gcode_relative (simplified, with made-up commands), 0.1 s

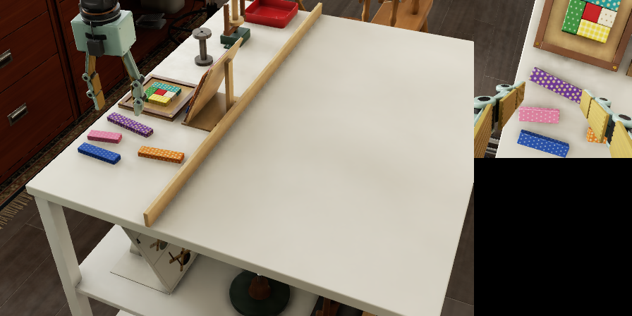R 899 -30 874, 2 -1 -100, 5 -100 1, 96. Base. Camera -192 -751 1716, 73 27 -63, 33 -94 -2

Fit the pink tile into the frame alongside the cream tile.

G91 G1 X-16.1 Y3.7 Z-5.0 A0.1 B-0.1 C0.8 S95.6
